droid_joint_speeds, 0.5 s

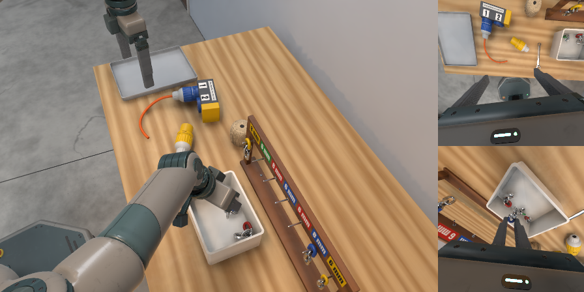R joints -47 126 35 109 -97 50 31, 667 -416 136, 45 -5 -89, -32 92 -21, 19. L joints 116 8 -93 72 115 -98 66, 624 -28 319, 0 0 -100, 0 -100 0, 128. Torso joints 597. Camera 417 -736 900, 34 51 -79, 84 -55 0

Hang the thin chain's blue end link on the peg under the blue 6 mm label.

[0.01, -0.28, 0.07, 0.20, -0.84, -0.08, 0.85, 1.00, 0.00, 0.00, 0.00, 0.00, 0.00, 0.00, 0.00, 0.00, 0.000]
